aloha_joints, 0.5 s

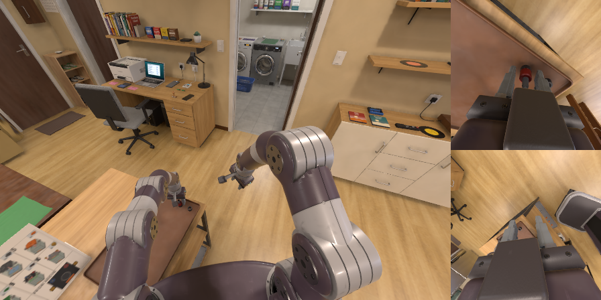R joints -8 6 38 101 0 16 71, 462 -131 1057, 30 4 -95, -84 -46 -29, 40. L joints -1 79 20 44 0 38 -5, 559 180 785, -1 0 -100, -11 -99 0, 42. Torso joints 807. Base. Camera 25 -12 1687, 71 -10 -69, -14 -99 0
[-0.019, 1.372, 0.347, 0.766, -0.007, 0.668, -0.083, 0.44, -0.145, 0.112, 0.670, 1.765, -0.006, 0.279, 1.235, 0.43, 0.807, 0.000, 0.000, 0.000]

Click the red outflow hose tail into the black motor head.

[-0.018, 1.374, 0.345, 0.765, -0.007, 0.670, -0.084, 0.00, -0.145, 0.112, 0.670, 1.765, -0.005, 0.280, 1.235, 0.43, 0.807, 0.000, 0.000, 0.000]
